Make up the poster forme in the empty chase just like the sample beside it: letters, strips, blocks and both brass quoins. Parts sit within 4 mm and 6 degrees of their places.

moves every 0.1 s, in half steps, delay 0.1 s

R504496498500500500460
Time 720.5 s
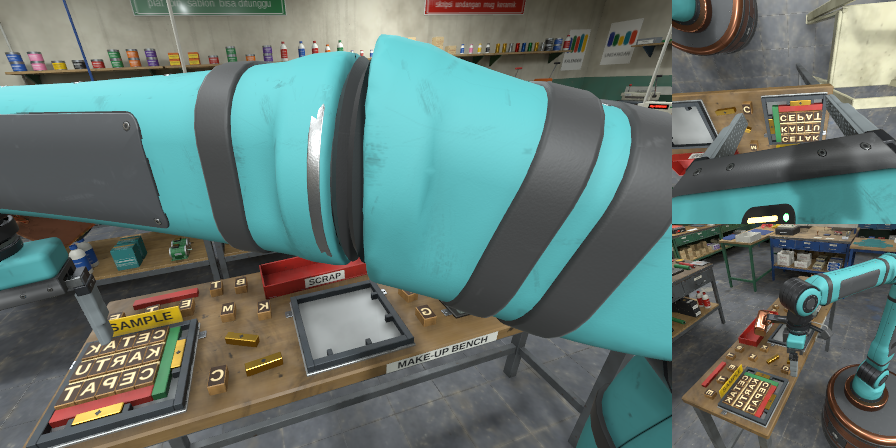C525 R415566310500600500410500457110

R511490506500500500460
R524480516500500500460
R553480538500498500460
R585490561500494500470
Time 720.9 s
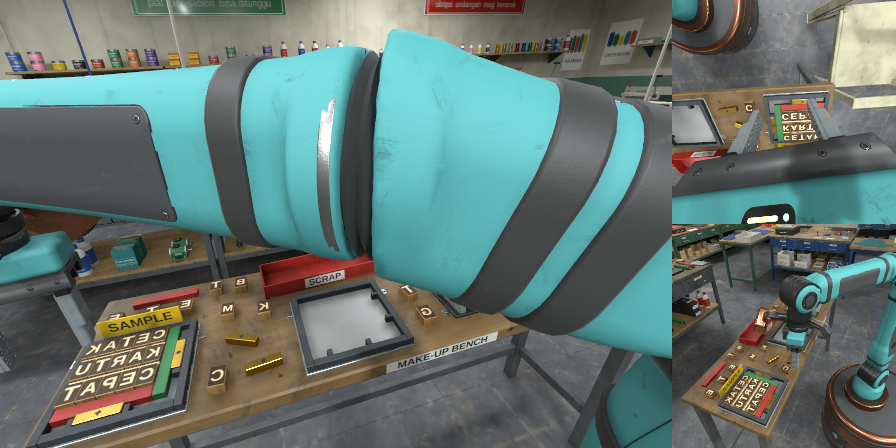C525 R418564313500600500410500456041

R611502580501488502500
R625506592501484502500
R629508597500482500500
R632510598502480499500
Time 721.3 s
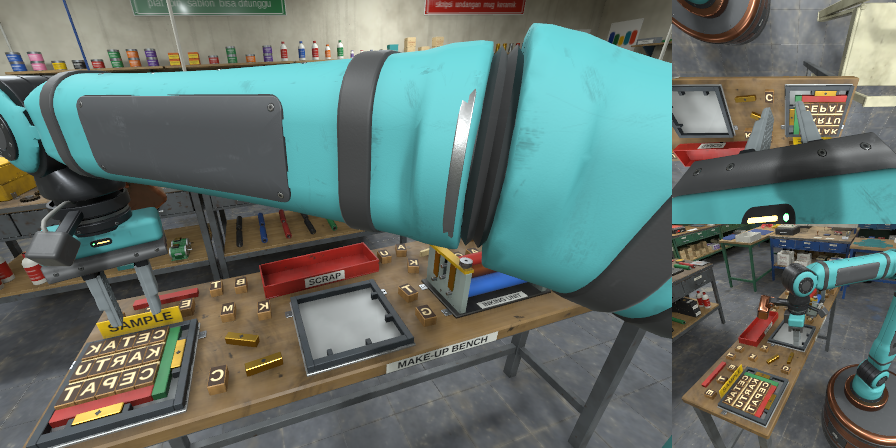C525 R439565329499600499414499449032

R632512598502478499500
R631514596502476499500
R631514596502474499500
R630516598502474499500
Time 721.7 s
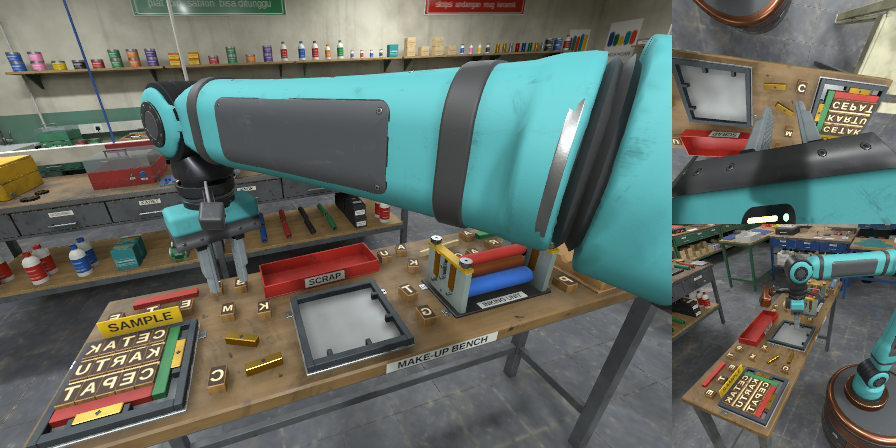C525 R462568347499600499423499437032

R632514598502472499500
R630516598502472499500
R630518598502470499500
R630518598504470498500
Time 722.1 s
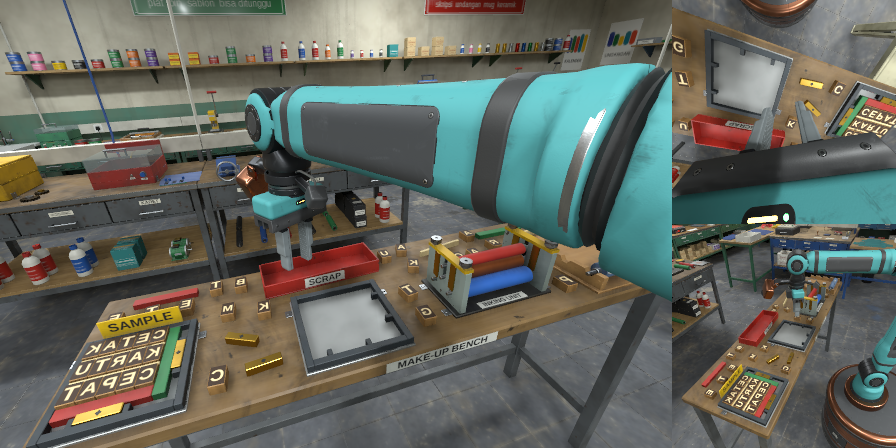C525 R486571364498600499435498424032

R632520598503470497500
R632518598501470497500
R630518598501470497500
R630518598502470499500
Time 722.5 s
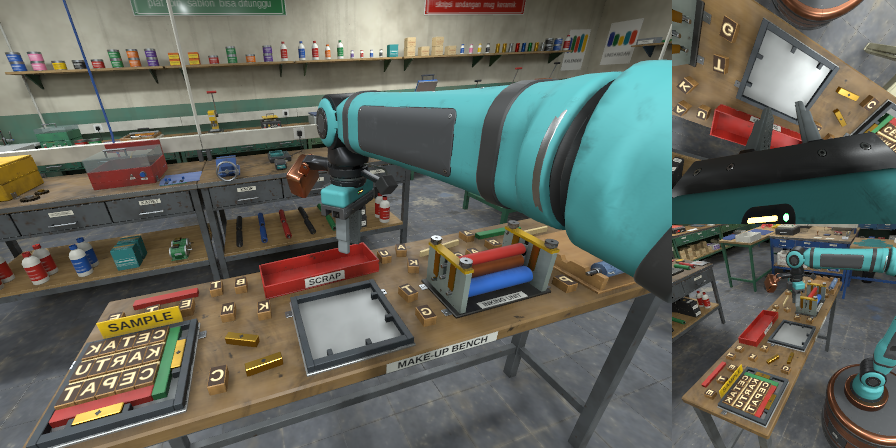C525 R509574382499600499450499413032

R630518598501468497500
R632518598501468497500
R630520598501468497500
R630518598502470499500
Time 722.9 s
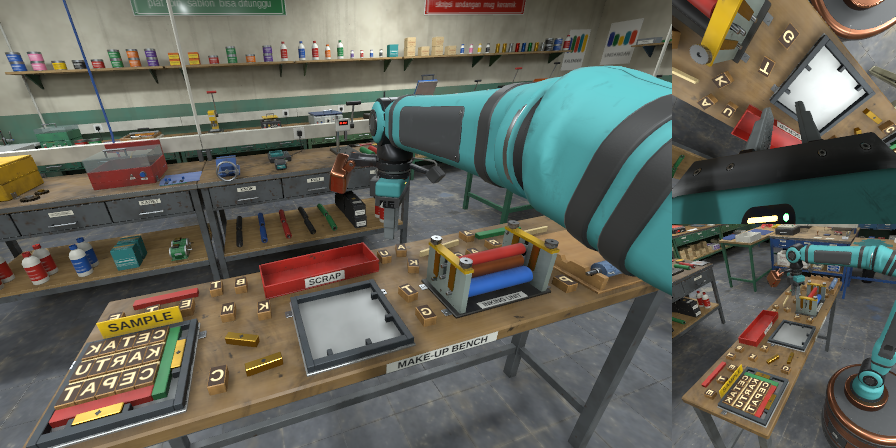C525 R532578400499600499468499405032

R629518597502470499500
R632518598501470497500
R629520597501470497500
R630520598501472497500
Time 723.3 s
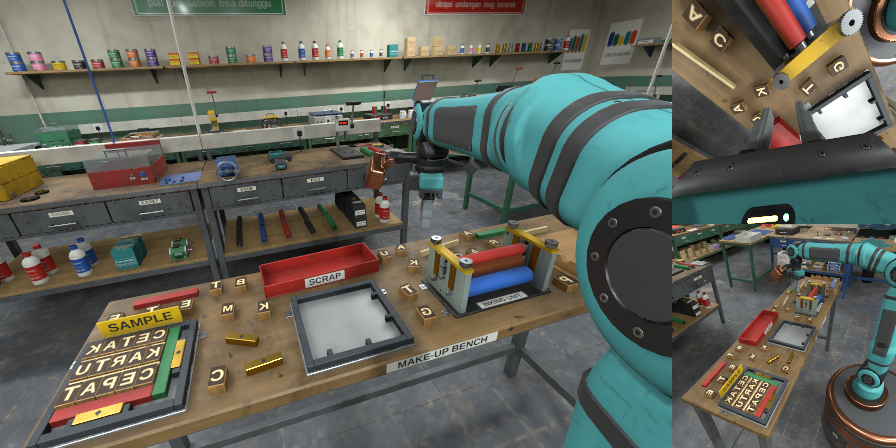C525 R556582418499600499487499401032

R630518598501472497500
R630518598501472497500
R629518597501474497500
R627518597502476499500
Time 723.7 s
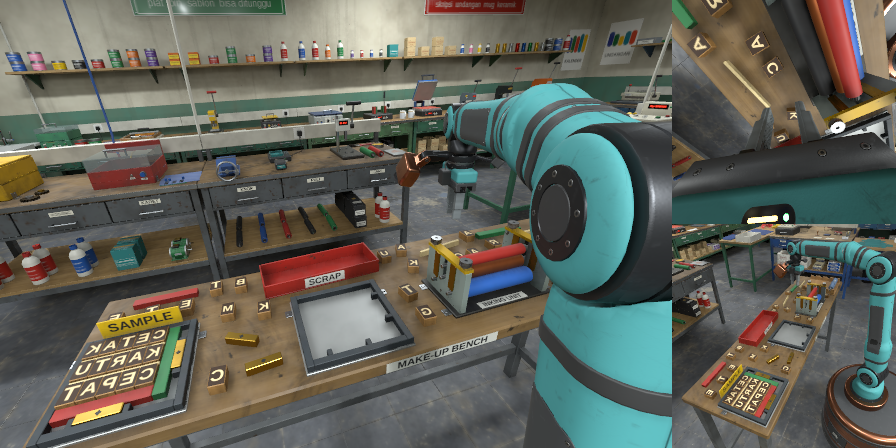C525 R579585436499600500504500400032

R626524596502476499500
R624534595499478498500
R622548591499480498500
R618558591501482497500
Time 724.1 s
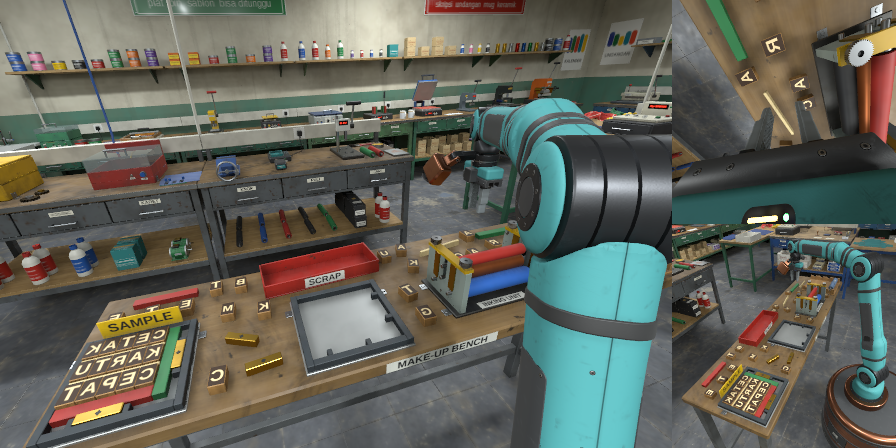C525 R602591454499600499518499402032

R616564587502484499500
R614564586501488497500
R600564574
R578564560
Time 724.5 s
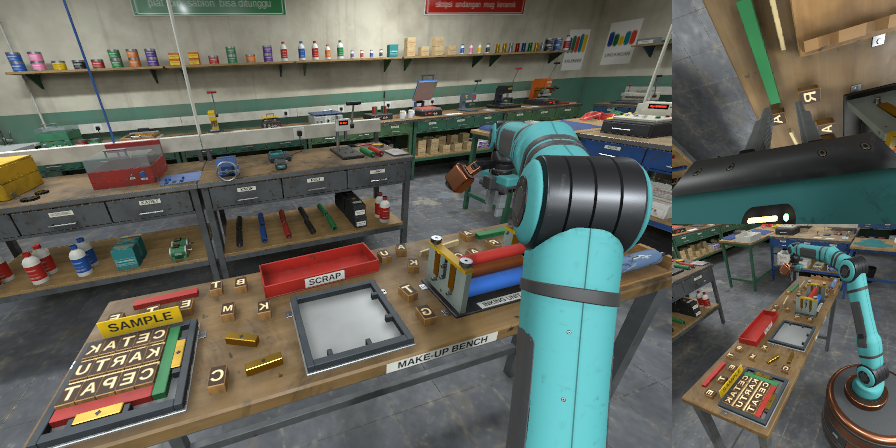C525 R623604470500600499526499404032

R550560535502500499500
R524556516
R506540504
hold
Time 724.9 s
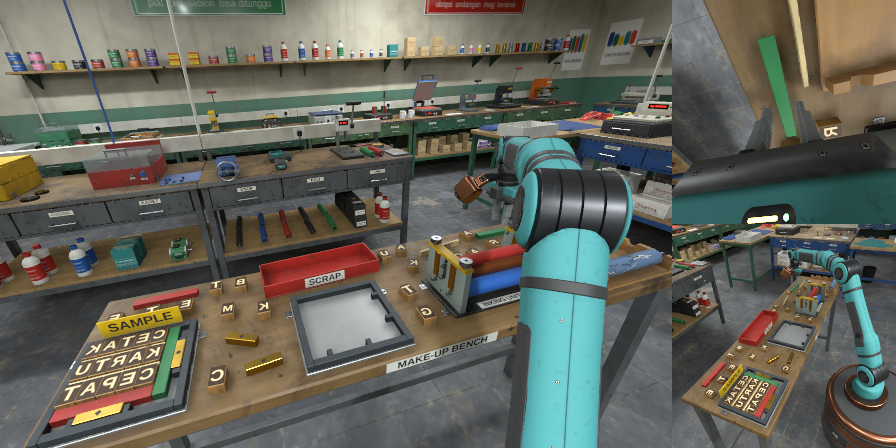C525 R630614475500600499526500404032

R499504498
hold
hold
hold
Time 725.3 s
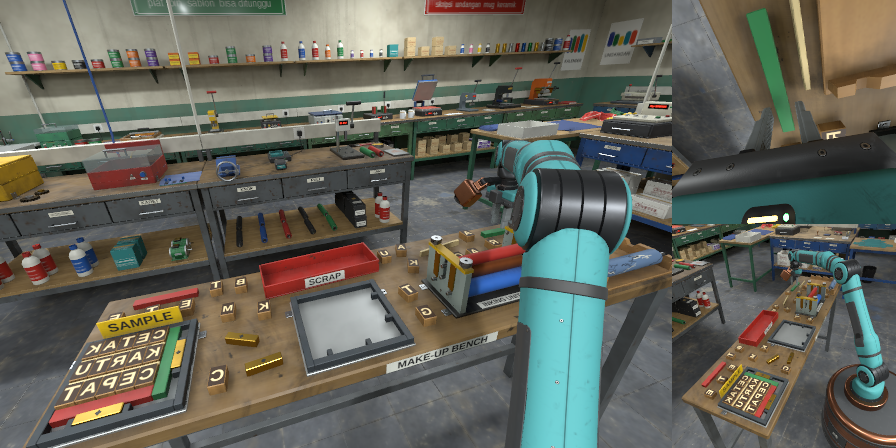C525 R630615475500600500526500404032

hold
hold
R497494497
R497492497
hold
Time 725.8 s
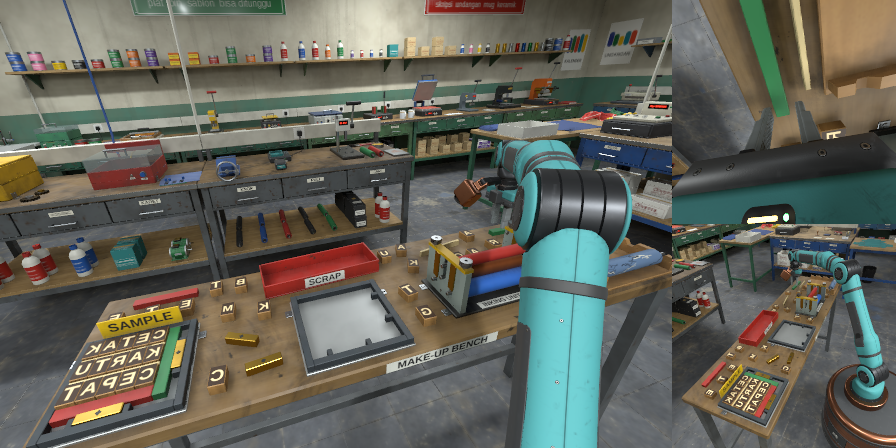C525 R630615475500600500526500404032

hold
hold
R517494504
R535492511
R562496521
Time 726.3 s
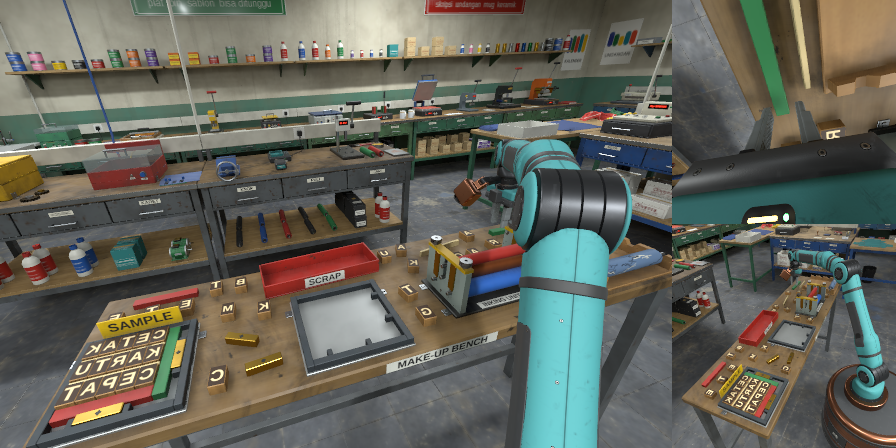C525 R631614475500600500526500404032

R572504525500498500500
R563512520
R543520514
R519524505
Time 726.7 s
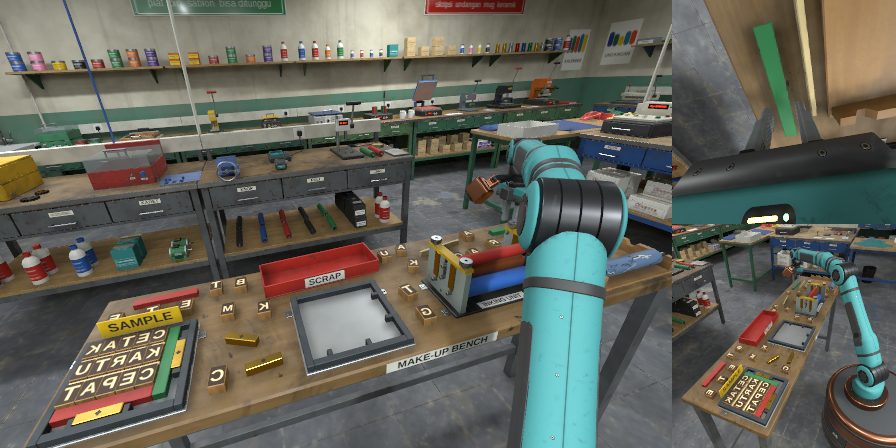C525 R643616480499600499527500404032

R506524499
R499520498
R499514498
hold
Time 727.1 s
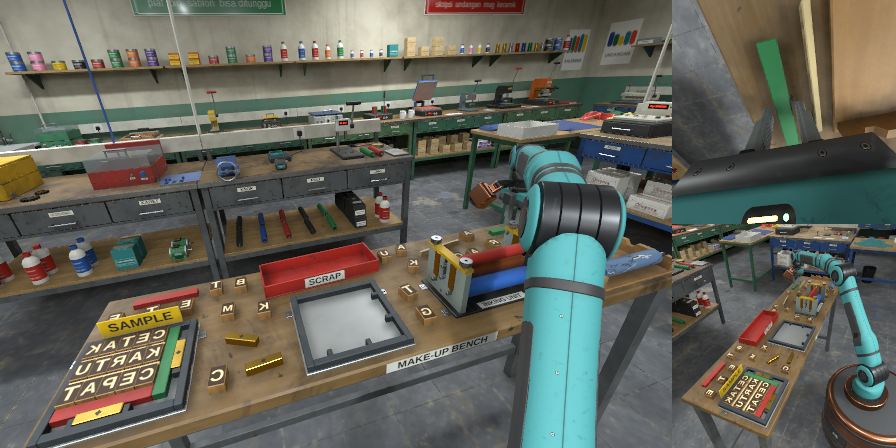C525 R644621480500600500527500404032

R499502498500500500481
hold
hold
hold
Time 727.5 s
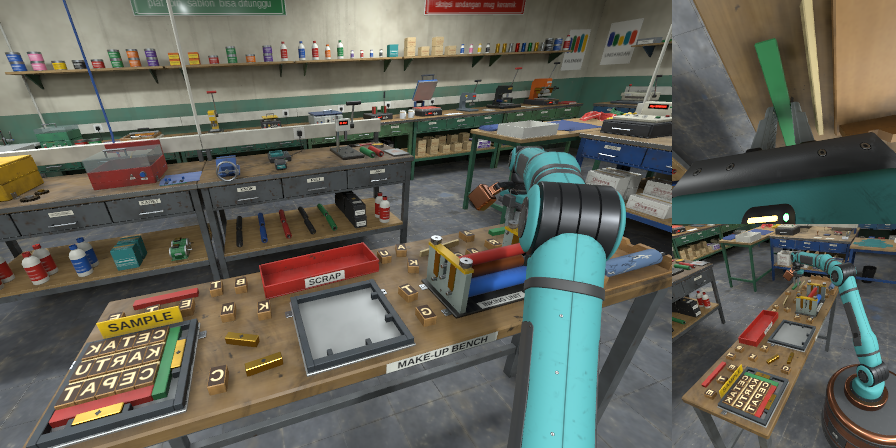C525 R644622480500600500527500404021

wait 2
R498474496
R497448493
R489426474500502500500
R480420450500504500500
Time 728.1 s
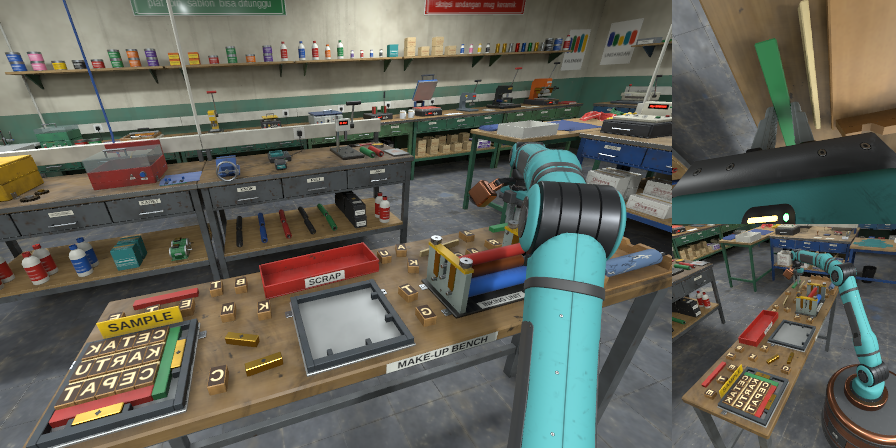C525 R644615479500600499527500404021

R465416419500510500500
R453412396500516500500
R441412384500524500500
R436412382500528500500
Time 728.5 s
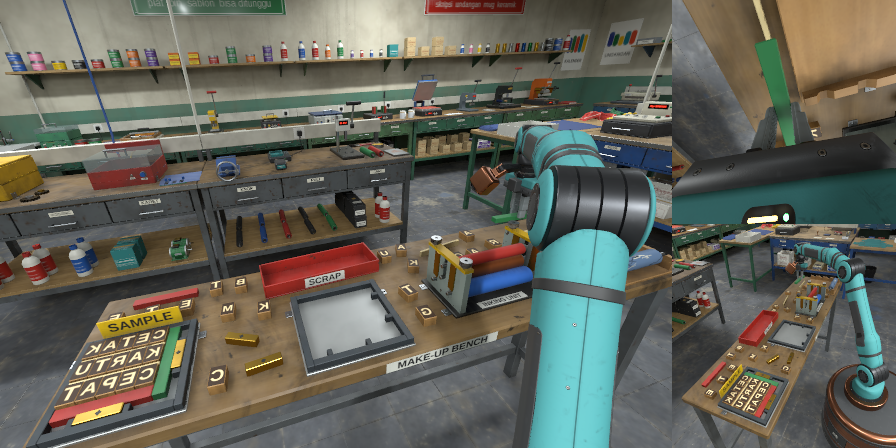C525 R636600463500600500518500402021

R433414385500532500500
R430414389500534500500
R425426393500536500500
R420444395500540500500
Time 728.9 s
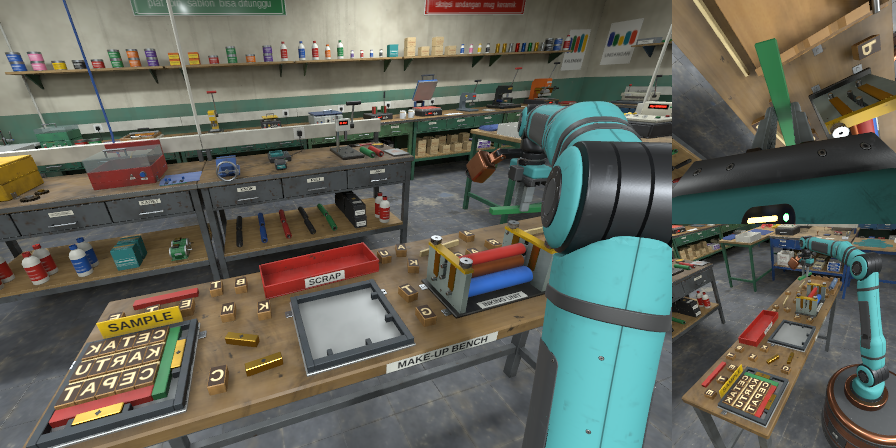C525 R624585442500600500497500400021

R410466393498544501500
R400484391498550501500
R391494390501552502500
R384496393501554502500
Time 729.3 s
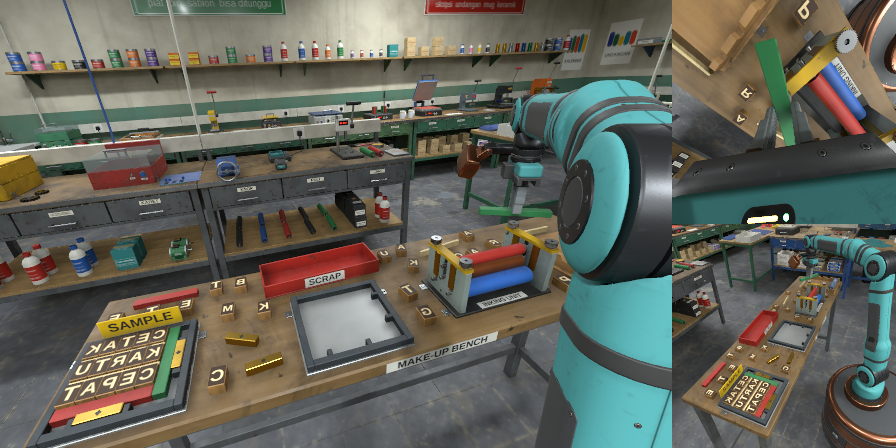C525 R606582423500600499467500406021

R378496400501554502500
R373496409500556500500
R368496418500556500500
R364496424500554500500
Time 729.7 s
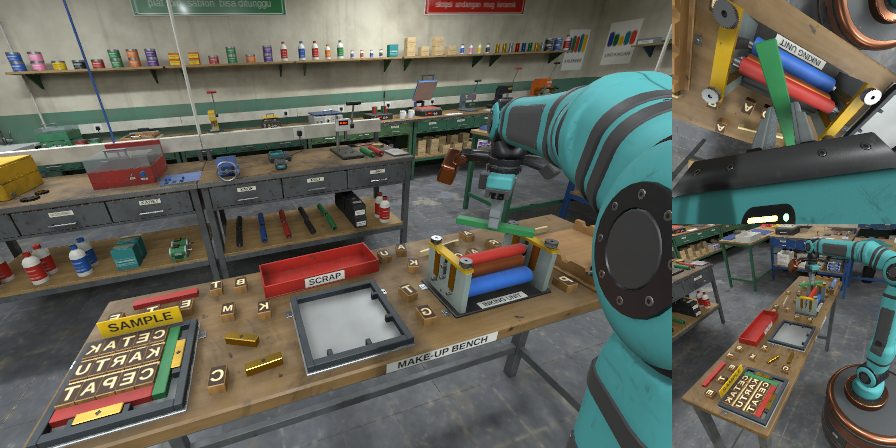C525 R583582406500600500436500423021

R361496432501552502500
R359498437501550502500
R364502448501544502500
R370510456501538502500
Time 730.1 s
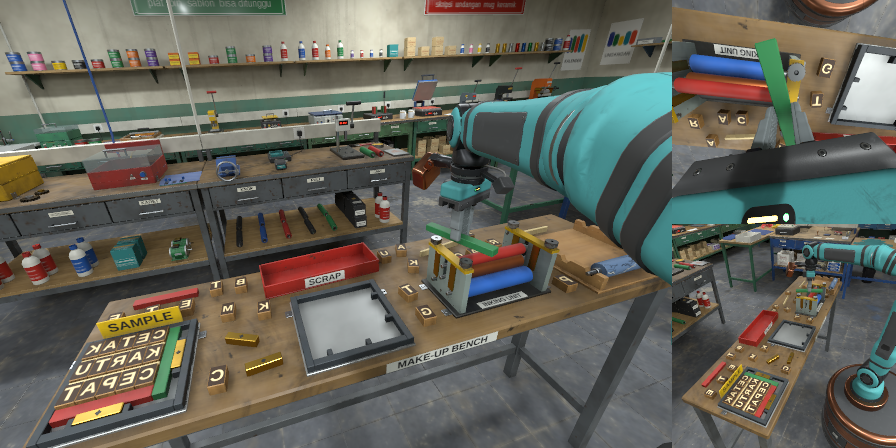C525 R558582394501600500415501447021

R379538467501532502500
R386566473499528503500
R388590477499524503500
R386596479501522502500
